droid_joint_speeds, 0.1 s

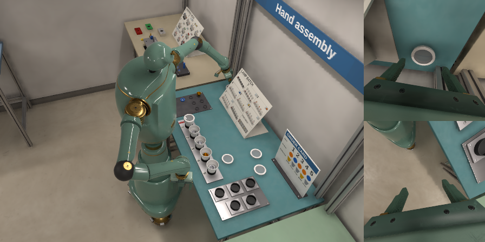R joints 82 77 -104 122 -130 84 -84, 330 -357 155, -1 0 -100, 96 30 -1, 85. L joints 71 81 -116 63 117 -32 17, 347 703 70, 29 17 -94, -53 85 -1, 91. Torso joints 460. Base. Camera 592 -1125 1547, -22 64 -73, 94 34 2

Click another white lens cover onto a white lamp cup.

[0.00, 0.00, 0.00, -0.01, 0.00, 0.00, 0.00, 0.23, -0.29, -0.36, 0.06, -0.47, 0.35, 0.08, -0.09, 0.17, 0.000, 0.000, 0.000, 0.00]
